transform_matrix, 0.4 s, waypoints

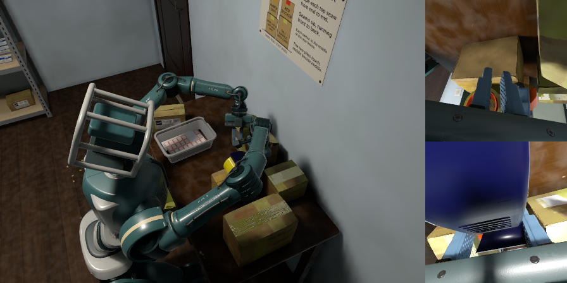R 527 -16 898, -2 0 -100, 1 100 0, 58. L 505 107 913, -28 -46 -84, 86 -51 -1, 13. Base. Camera 43 -683 1895, 28 63 -73, 91 -42 -2
right matrix: -1.000 0.015 -0.024 0.527 0.015 1.000 -0.001 -0.016 0.024 -0.001 -1.000 0.898; gripper: 0.058
left matrix: 0.421 0.861 -0.285 0.505 0.725 -0.508 -0.465 0.107 -0.545 -0.011 -0.838 0.913; gripper: 0.013
base: 0.000 0.000 0.000

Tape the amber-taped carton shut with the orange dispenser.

right matrix: -1.000 0.015 -0.027 0.520 0.015 1.000 -0.002 -0.016 0.027 -0.002 -1.000 0.890; gripper: 0.048
left matrix: 0.420 0.861 -0.285 0.503 0.725 -0.508 -0.465 0.104 -0.545 -0.011 -0.838 0.910
